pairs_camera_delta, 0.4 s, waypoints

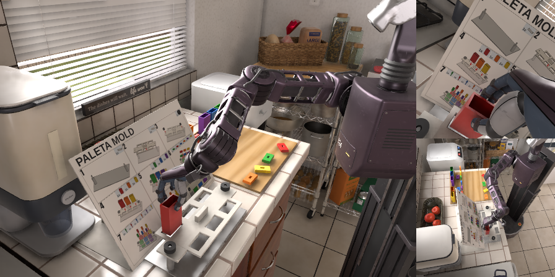R -89 156 759, -13 93 34, -85 -28 45, 21, tips 13 22 104, 20 56 105, 5 56 105, -8 36 47, -18 35 43. Base. Camera 643, 3 -88 -48

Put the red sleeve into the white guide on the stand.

position x=+0 y=+3 z=+1 grip=-15 thumb thumb_x=+2 thumb_y=+19 thumb_z=-6 index index_x=-1 index_y=-10 index_z=-3 middle middle_x=+0 middle_y=-10 middle_z=-4 ring ring_x=+0 ring_y=-1 ring_z=+0 little little_x=+0 little_y=+0 little_z=+0 | base forward=+0 left=+0 turn_left=+0.0
